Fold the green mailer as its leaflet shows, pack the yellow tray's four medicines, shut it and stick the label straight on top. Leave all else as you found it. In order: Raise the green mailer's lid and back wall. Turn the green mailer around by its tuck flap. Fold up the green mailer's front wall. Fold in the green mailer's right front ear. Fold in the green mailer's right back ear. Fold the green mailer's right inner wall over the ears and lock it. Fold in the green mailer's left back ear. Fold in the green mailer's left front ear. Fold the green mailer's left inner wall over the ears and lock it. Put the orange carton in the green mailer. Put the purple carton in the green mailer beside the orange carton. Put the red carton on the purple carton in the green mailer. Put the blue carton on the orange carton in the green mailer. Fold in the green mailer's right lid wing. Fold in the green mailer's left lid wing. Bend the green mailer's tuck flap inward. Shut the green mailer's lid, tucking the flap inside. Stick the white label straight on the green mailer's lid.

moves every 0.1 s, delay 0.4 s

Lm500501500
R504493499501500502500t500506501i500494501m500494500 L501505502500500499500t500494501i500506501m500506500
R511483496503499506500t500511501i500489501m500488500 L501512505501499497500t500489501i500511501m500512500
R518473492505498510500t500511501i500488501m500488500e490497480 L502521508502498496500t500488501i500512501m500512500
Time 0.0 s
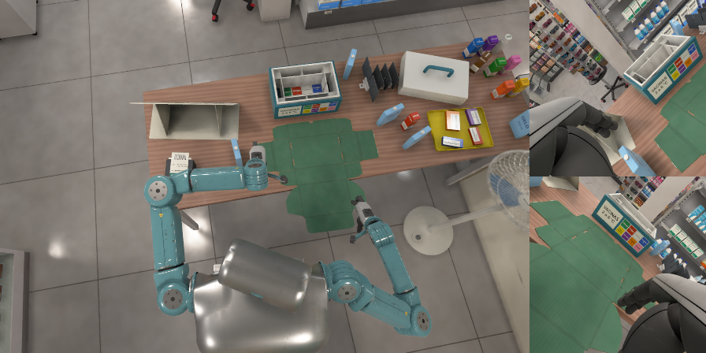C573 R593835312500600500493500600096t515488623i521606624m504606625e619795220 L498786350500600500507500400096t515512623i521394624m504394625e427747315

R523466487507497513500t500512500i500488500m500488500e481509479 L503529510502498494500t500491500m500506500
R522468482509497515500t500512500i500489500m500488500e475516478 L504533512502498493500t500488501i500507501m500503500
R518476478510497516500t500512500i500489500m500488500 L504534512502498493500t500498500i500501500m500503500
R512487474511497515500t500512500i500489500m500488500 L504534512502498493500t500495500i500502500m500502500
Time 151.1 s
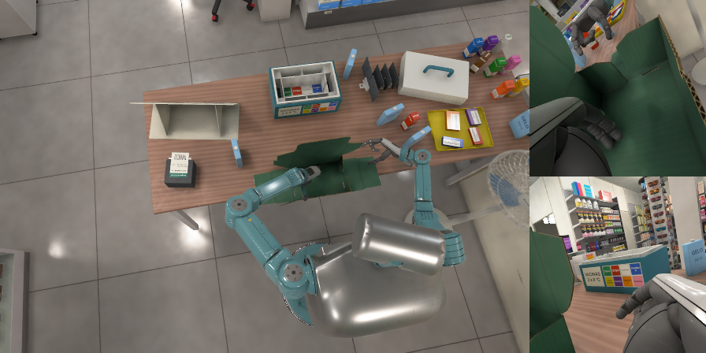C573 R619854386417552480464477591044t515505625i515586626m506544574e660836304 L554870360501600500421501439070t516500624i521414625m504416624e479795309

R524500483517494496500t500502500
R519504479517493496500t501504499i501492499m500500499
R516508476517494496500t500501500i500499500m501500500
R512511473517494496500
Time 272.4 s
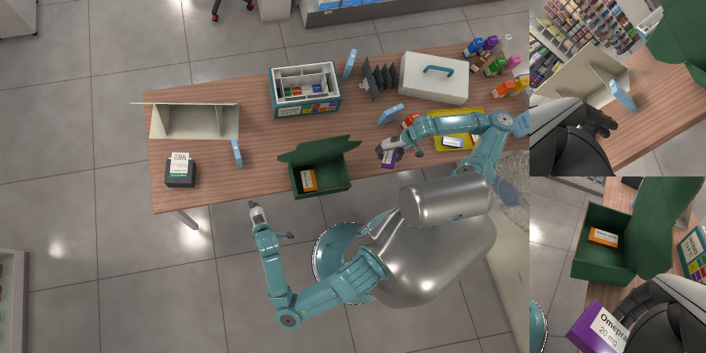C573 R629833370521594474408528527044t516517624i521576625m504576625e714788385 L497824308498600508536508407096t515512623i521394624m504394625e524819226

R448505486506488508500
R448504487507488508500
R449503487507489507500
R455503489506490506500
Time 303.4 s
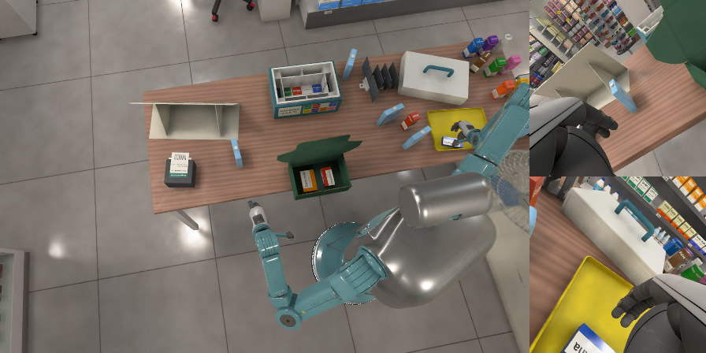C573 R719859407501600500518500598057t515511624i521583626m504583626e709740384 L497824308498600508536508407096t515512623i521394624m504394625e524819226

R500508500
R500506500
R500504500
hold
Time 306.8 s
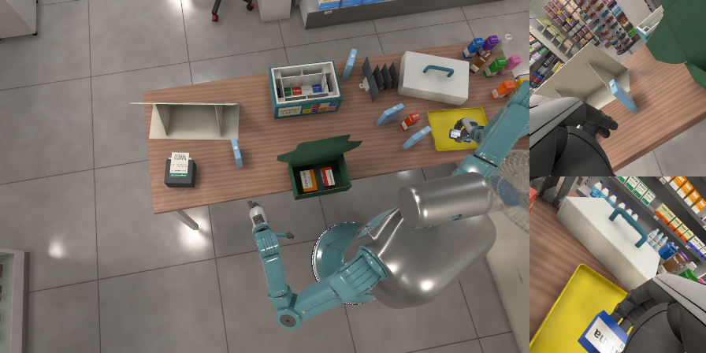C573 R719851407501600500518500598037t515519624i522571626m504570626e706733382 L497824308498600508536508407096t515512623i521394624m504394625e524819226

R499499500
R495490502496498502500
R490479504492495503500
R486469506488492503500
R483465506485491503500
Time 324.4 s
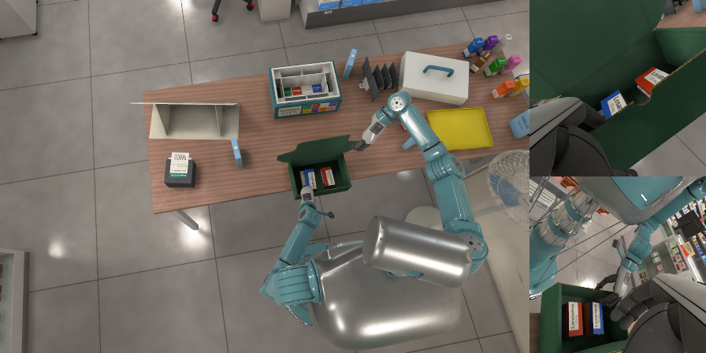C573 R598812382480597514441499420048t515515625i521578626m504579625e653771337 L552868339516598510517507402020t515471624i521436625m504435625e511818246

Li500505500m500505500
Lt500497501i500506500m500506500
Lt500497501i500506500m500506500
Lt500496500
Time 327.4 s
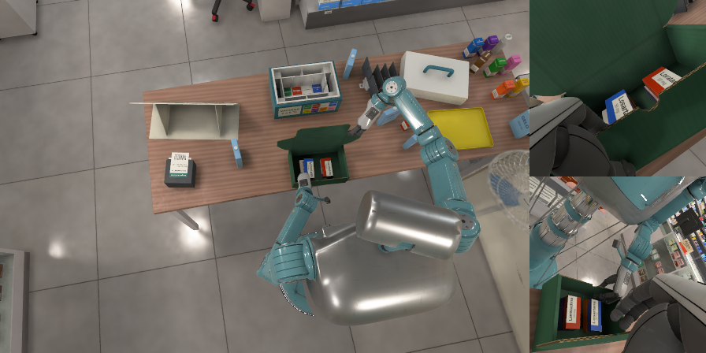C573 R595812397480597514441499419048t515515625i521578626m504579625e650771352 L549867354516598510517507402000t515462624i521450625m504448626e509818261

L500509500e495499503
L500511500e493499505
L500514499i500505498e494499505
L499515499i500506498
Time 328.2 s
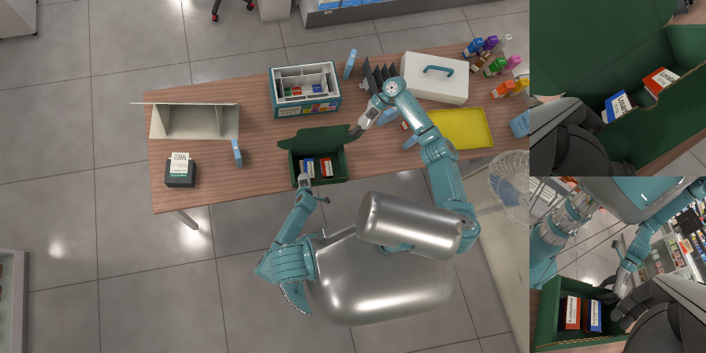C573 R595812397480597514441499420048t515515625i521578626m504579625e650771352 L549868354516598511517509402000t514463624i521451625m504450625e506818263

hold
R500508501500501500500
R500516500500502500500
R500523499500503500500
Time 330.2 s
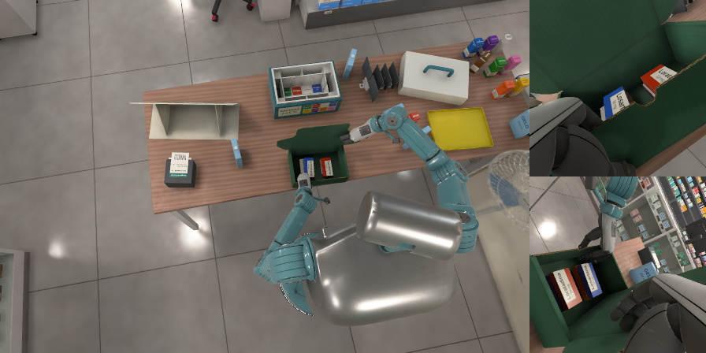C573 R594829393491595529405500469049t514515625i521578626m504579625e665788338 L549869354516598511517508402000t515463624i522451625m504450624e506818263

R493502492500518500500
R489501488500514501500t502501499
R485501485499509501500t502501500
R482501485499503500500
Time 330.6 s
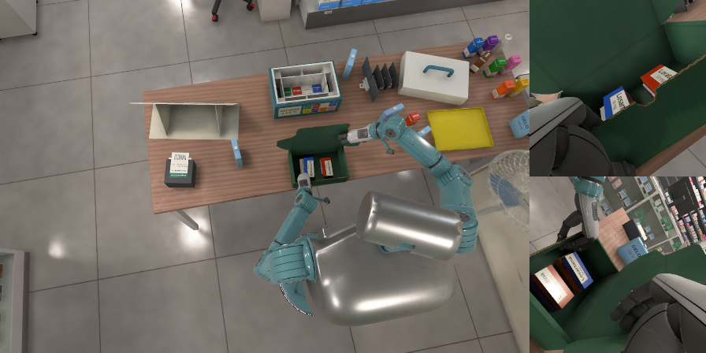C573 R593829391499595531400500496048t514515625i521578626m504578625e669790334 L549869354516598511517508402000t515463624i522451625m504450624e506818263

R480501488500499499500
R478501491500496500500
R477500494500494500500t502504501
R477500498500491500500
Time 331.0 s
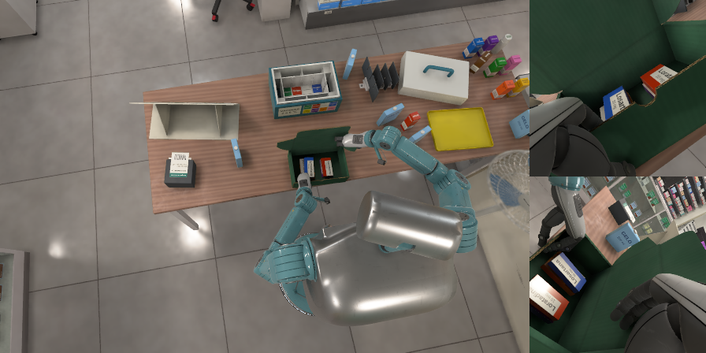C573 R588829385503595530401499514049t515514624i521578626m504578625e669794331 L549869354516598511517508402000t515463624i522451625m504450624e506818263

R477500501500488500500t502505500
R479501506501485500500
R481501511501482500500
R486500516500481500500t501505500
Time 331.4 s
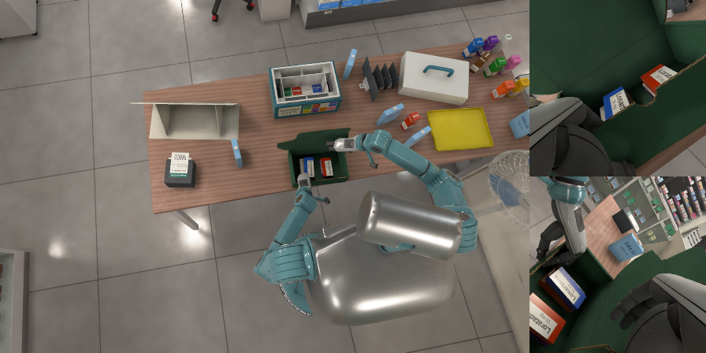C573 R579829382502595531400500507050t515513625i521578626m504578625e663795332 L549869354516598511517508402000t515463624i522451625m504450624e506818263

R490500520499482500500
R493500520499485500500t499504500
R495501517499488500500
R497500510500493500500t498502499
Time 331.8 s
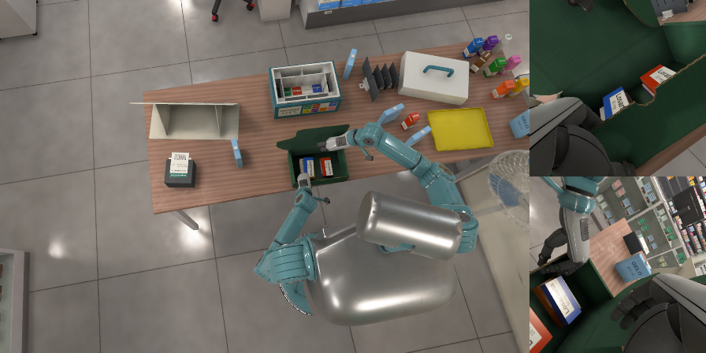C573 R570829385495595531401500483049t517515625i521578626m504578625e656793337 L549869354516598511517508402000t515463624i522451625m504450624e506818263

Rt497501499
hold
R500501502t496499500
hold
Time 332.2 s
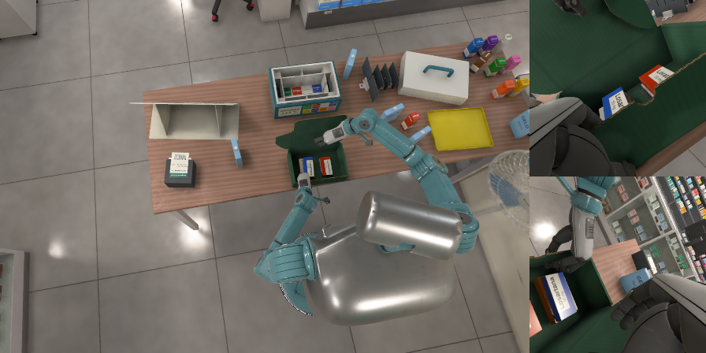C573 R568829392489595528407500464046t518518625i521578626m504578625e648788344 L549869355516598511517508402000t515463624i522451625m504450624e506818263

Rt496498500
Rt497497500
hold
Rt498497500
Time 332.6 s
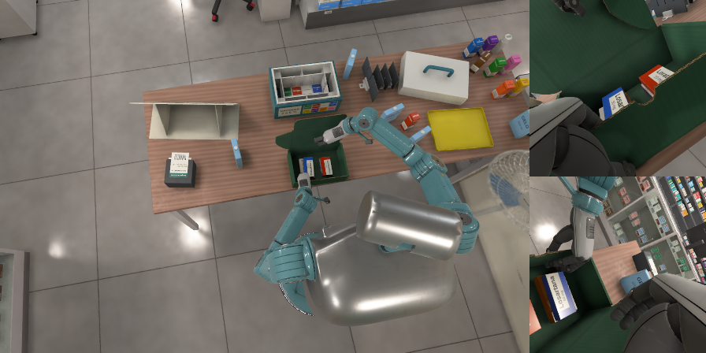C573 R567829392488595528407500463045t516518624i521578626m504578625e647787344 L549869355516598511517508402000t515463624i522450625m504450624e506818263

Rt498497500
hold
hold
Rt498497501
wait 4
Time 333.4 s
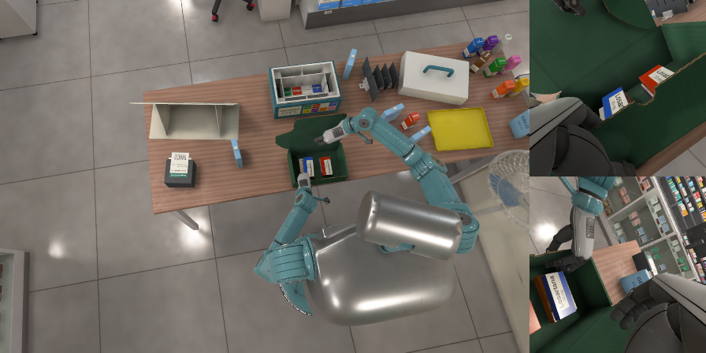C573 R567829392489595528407500463048t515516624i521578626m504578625e647787344 L549869355516598511517508402000t515463624i522450625m504450624e506818263

hold
Rt499499499
hold
Rt499500499
hold
Rt499500500
hold
hold
Rt500501500
hold
hold
Rt499501500
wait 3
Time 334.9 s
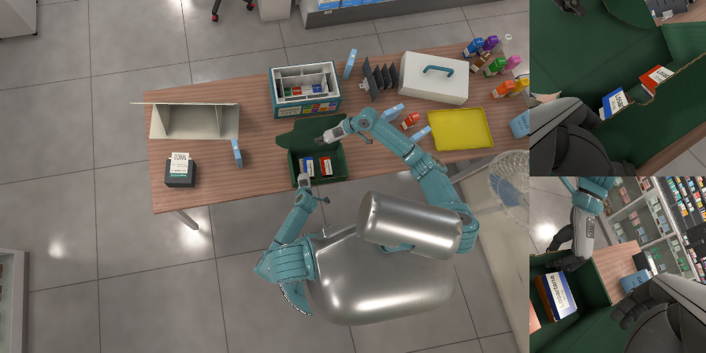C573 R567829392489595529407500463049t515514624i521578626m504578625e647787344 L549869355516598511517508402000t515463624i522450625m504450624e506818263

Rt499502500
hold
hold
hold
Rt498501500
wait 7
Rt498500500
R500501500
R501501495500504500500
R504501490500509500500
R506502484500514500500
R508502482500517500500
R511501484500518500500
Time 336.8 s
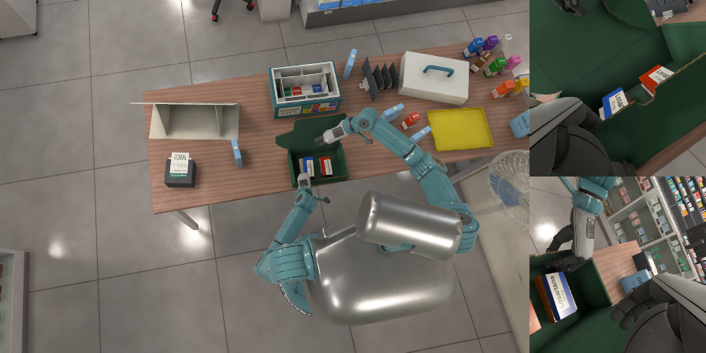C573 R568829392489595529407500464048t515515624i521578626m504578625e647787344 L549869355516598511517508402000t515463624i522450625m504450624e506818263

R515501489500518500500t501500500
R518501494500517501500
R521500497499514500500
R523497499499510500500t501500500
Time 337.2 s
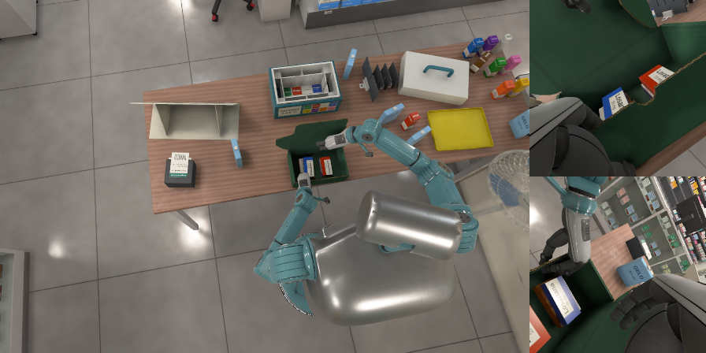C573 R571829385495595531401500484048t514515624i521578626m504578625e654791339 L549869355516598511517508402000t515463624i522450625m504450624e506818263

R524493501499508500500
R524488501499505500500
R521481500500503500500
R511470498500502500500
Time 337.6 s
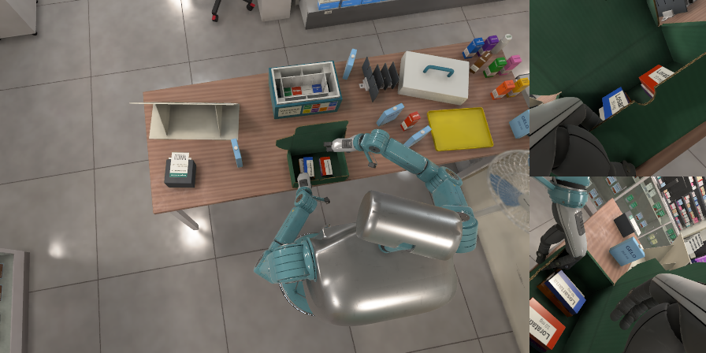C573 R579829382502595531400500507048t514515624i521578626m504578625e662794333 L549869355516598511517508402000t515463624i522450625m504450624e506818263

R501462496
R495464496
R494472497
R495484499
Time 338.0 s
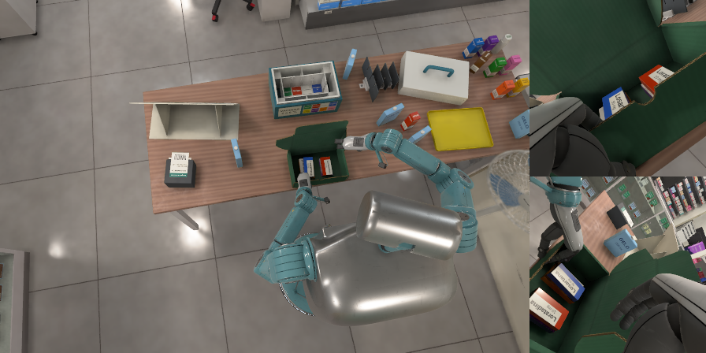C573 R589822381504595531401499514048t515515624i521578626m504578625e671792331 L549869355516598511517508402000t515463624i522450625m504450624e506818263

R498495500
hold
R500501501
hold
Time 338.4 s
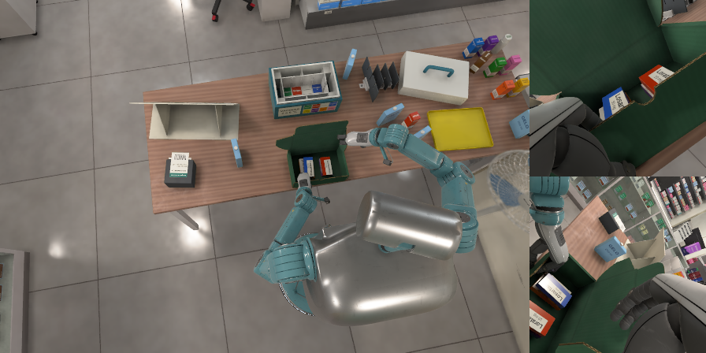C573 R587808379504595531401499515048t515515624i521578626m504578625e670787336 L549869355516598511517508402000t515463624i522450625m504450624e506818263

hold
R499501502
hold
hold
R500501501
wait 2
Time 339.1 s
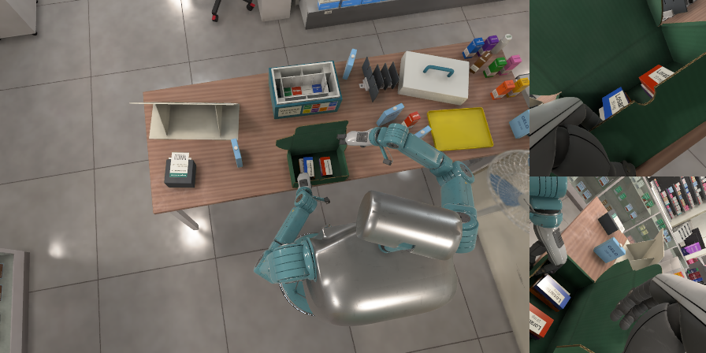C573 R587808379504595530401499515048t515515624i521578626m504578625e669787336 L549869355516598511517508402000t515463624i522450625m504450624e506818263

L499509497t501494499i499503499m500501500
L499506497t499500500i500501500m500501500
L499504497t500501500i500499500m500499500
L499500497t500502500i500499500m500499500
L498493497t500502500i500498500m500498500
L497484497t500502500i501493502m500497500
L496474498t500508499i501485499m500489500
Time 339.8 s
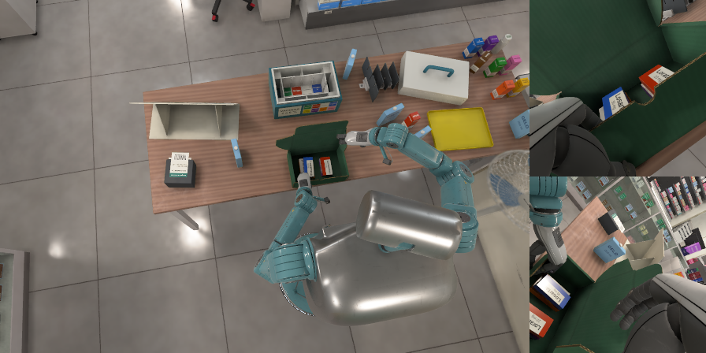C573 R587808379504595530401499515048t515515624i521578626m504578625e669787336 L549869354516598511517508402000t515463625i522449626m504449625e506818263

L495468497t501508499i500482498m500489500
L495465496t500505500i499489499m500492501
L495467496t500499500i499496500
L495472497m500499501e492498504
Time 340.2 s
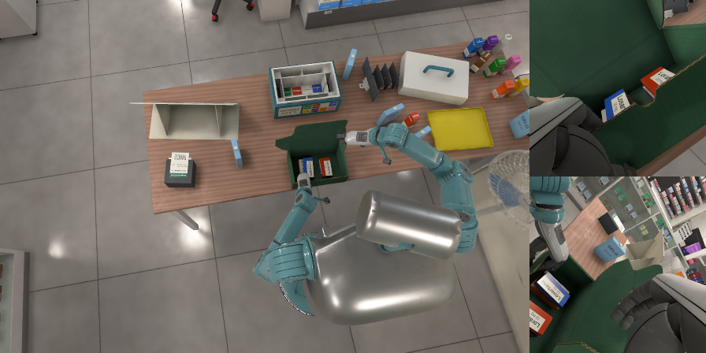C573 R587808380504595530401499515048t515515624i521578626m504578625e669787336 L549866353516598510517507402003t515467625i521450626m504447624e505818263

L496479498m500499500
L498489499i500501500
hold
hold
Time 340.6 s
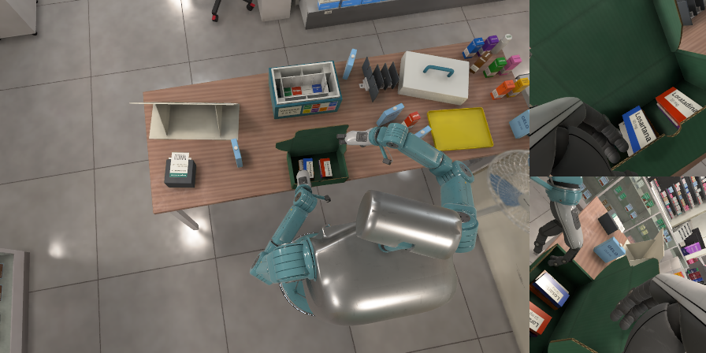C573 R587808380504595530401499515048t515515624i521578626m504578625e669787336 L546852352516598510517507402023t515473624i521434625m504436625e502817262

hold
R499501499499503500500t500506500i500493500m500494500 L496491506500504501500t500506500i500494500m500494500
R499501497498505501500t500511500i500488500m500489500 L491480512499509502500t500512500i500488500m500488500
R499502495498507502500t500512500i500487500m500488500 L487472518499514502500t500513500i500487500m500487500
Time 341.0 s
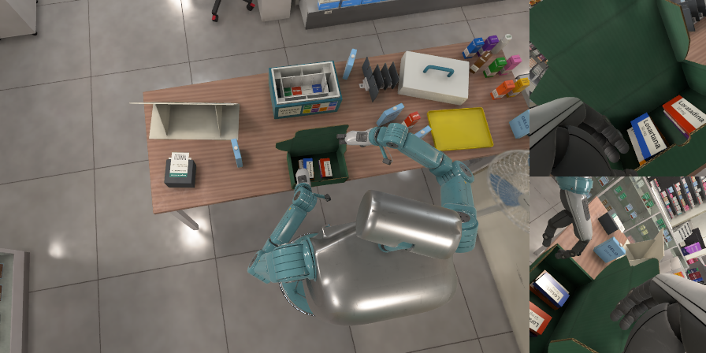C573 R587808380504595530401499515048t515515624i521578626m504578625e669787336 L545846351516598510517507402020t515471624i521436625m504436625e501817263

R499502494497509503500t500509500i500493500m500495500 L485468520499517502500
R498502493497510503500t500504500i500496500m500495500 L485467520499519502500
R498502493497510503500t500501499i500497499m500498499 L486470518500519502500
R499503493497510503500t501509498i499493498m500495499 L488473516500519501500
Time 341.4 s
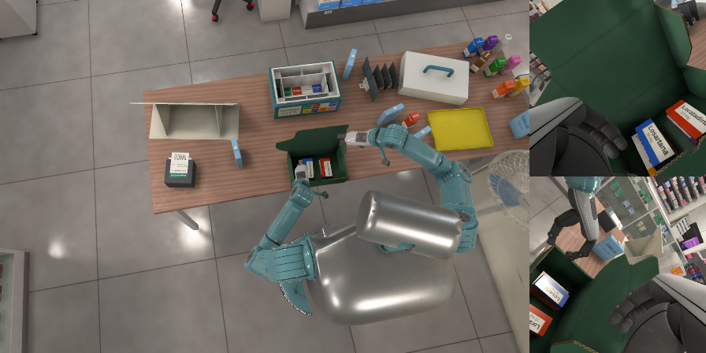C573 R586808379504596528402499519033t515522625i521570626m504571625e669788336 L543841354515599508508507401036t515478624i521428625m504427625e498816267

R499503493497510503500t500501500i500500499m500499500 L489475514501519501500
R499503493498510503500 L490478513501519501500
R499504493497510503500i500504501 L490480512501518501500
R499504494497510502500 L491482512502518501500
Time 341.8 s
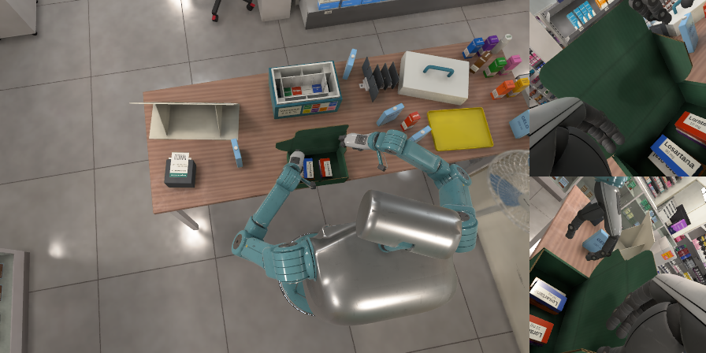C573 R586809376504597523406496534021t515528624i521563625m504565625e668790334 L537827363513599504481506402048t515485624i521422625m504422625e487809281

R499505494497509502500 L492484511502519500500
R499505494498509503500 L493486509502519500500
R499506494498510503500 L493487508503518501500
R499506494498510503500 L494489508503518501500
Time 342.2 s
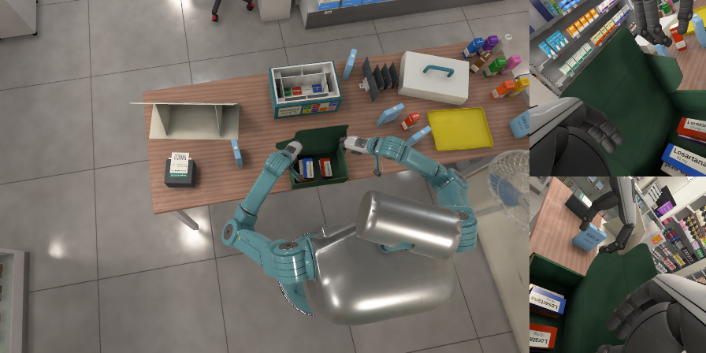C573 R585811372503598519412493548019t515530624i521564625m504564625e668794331 L532818368512599502455507411048t515485624i521422625m504421625e479801290

R499507494497510503500 L494491508503519501500
R500508494497510503500 L495492508503519501500
R500508494498510503500 L495493507503518501500
R499509494498510503500 L495494506503518501500
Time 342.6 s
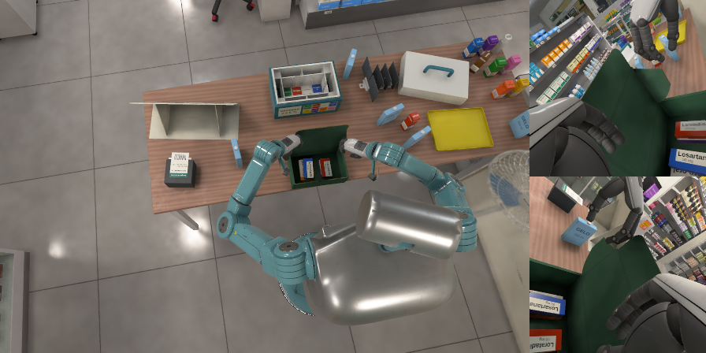C573 R585813370501599515420492560020t515529624i521565625m504564625e666797328 L529812372511599502432510427048t515485624i521422625m504421625e475795296

R499510494498510503500 L495495506504519501500
R500510495498510503500 L496497507504519501500
R500511495498510503500 L496498506504518501500
R499512494498510503500 L496498506504518501500
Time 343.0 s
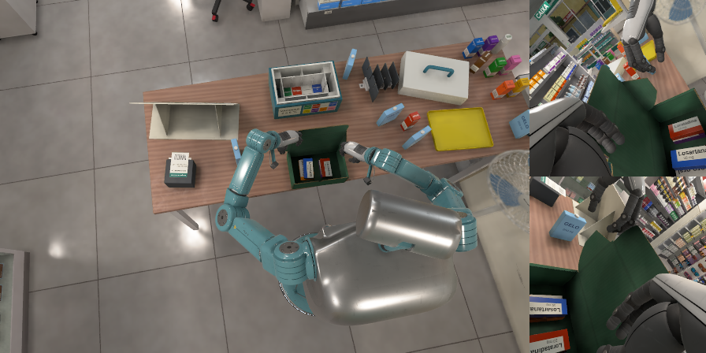C573 R584816367498599512431490571020t515529624i521565625m504564625e665801324 L527809375511599503415511449048t515485624i521422625m504421625e475790302

R499513494498509503500 L497499506504518501500
R499513494498509503500 L497500506505518501500
R500514494498510503500 L497501505505518501500
R500516494498510503500 L496502505505518502500
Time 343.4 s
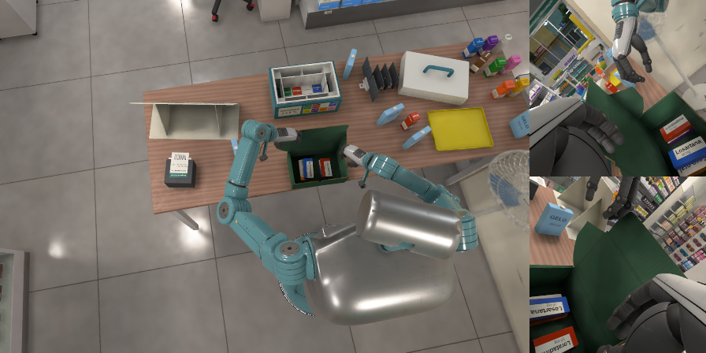C573 R584821365495599509443490581020t515529624i521565625m504564625e663805319 L525807378511599506404513475048t515485624i521422625m504421625e476786308

R500517494498510503500 L496503506505518502500
R499518494498510503500 L497504506505518502500
R499518495498510504500 L497504506505518502500
R500519495498510504500 L497505506505518502500
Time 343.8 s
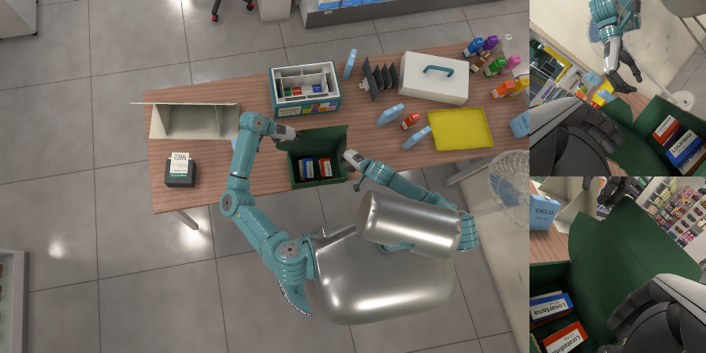C573 R584827362492599507455490589020t515529624i521565625m504564625e662809313 L524807380512599510401512502048t515485624i521422625m504421625e479782313

R500520494498510503500 L497505506505518502500
R499522494498509503500 L498506505505518502500
R499522494499509503500 L497506506505517502500
R500518495499508503500 L497506505505515502500
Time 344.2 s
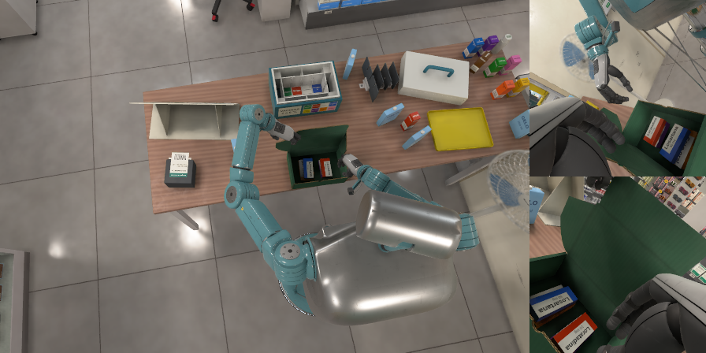C573 R583834360487599505470491595020t515529624i521565625m504564625e660812306 L523809383513598514405508530048t515485624i521422625m504421625e483778319

R500514496499506502500 L498504504504511502500
R500508498 L499502502502506501500
R500503499500501501500
hold
